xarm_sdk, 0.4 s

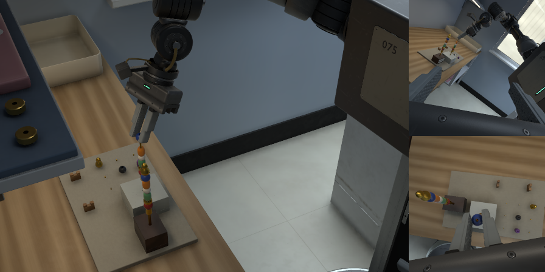R 537 -313 224, 45 8 -89, 23 -97 3, 17. L 352 246 335, 12 -99 -12, -93 -15 34, 110. Camera 915 523 972, -41 -65 -64, -84 54 0
right.set_servo_cartesian([536.6, -313.3, 224.5, 178.0, -26.8, 14.0])
right.set_gripper_position(134)
left.set_servo_cartesian([351.7, 245.8, 335.2, 109.3, -69.1, -11.3])
left.set_gripper_position(850)

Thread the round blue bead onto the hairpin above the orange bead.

right.set_servo_cartesian([536.4, -314.0, 215.2, 178.0, -26.8, 14.1])
right.set_gripper_position(105)
left.set_servo_cartesian([351.7, 246.0, 335.2, 109.3, -69.2, -11.2])
